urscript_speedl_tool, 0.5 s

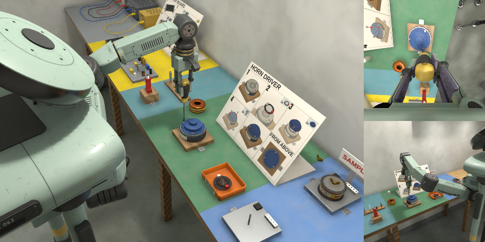R 10 690 1075, -1 100 0, -85 0 -52, 31. Base. Camera 924, 0 62 79, 100 0 0

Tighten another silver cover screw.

speedl(in_tool([0.000, -0.006, 0.000, 0.00, 0.01, -2.23]), a=5)
rq_move(254)
set_base([0.000, 0.000, 0.000])
